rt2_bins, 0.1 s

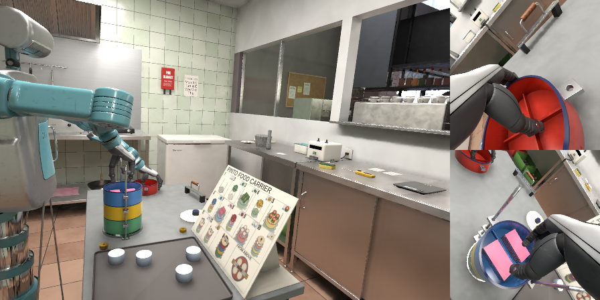R 369 -72 985, -14 -9 -99, 94 31 -16, 26, tips 15 18 124, 15 76 125, 6 43 74. L 567 344 802, 5 0 -100, -100 1 -5, 65, tips 15 -6 125, 21 -85 125, 3 -87 125. Base. Camera 273 -1104 1279, 45 88 -16, 89 -45 6

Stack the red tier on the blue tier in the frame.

0 131 127 128 126 128 142 179 127 130 128 128 127 128 128 128 128 128 128 128 128 128 128 120 128 128 128 128 128 128 128 128 128 128 128 128
